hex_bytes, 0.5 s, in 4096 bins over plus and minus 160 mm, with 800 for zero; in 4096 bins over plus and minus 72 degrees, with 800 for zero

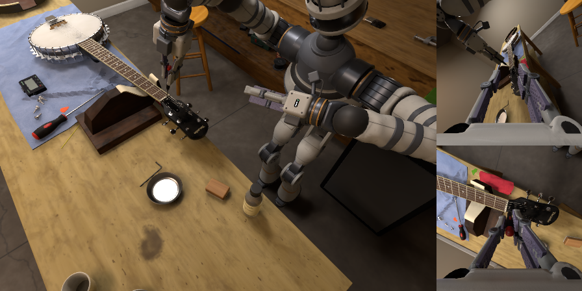R -139 470 584, -23 97 6, 86 23 -45, 13. L 93 454 488, -81 17 56, 47 75 46, 35. Camera 670, 0 81 58, 100 0 0

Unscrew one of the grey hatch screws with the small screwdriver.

7FD81F7FE808804E70FFF800800800800800800B5E
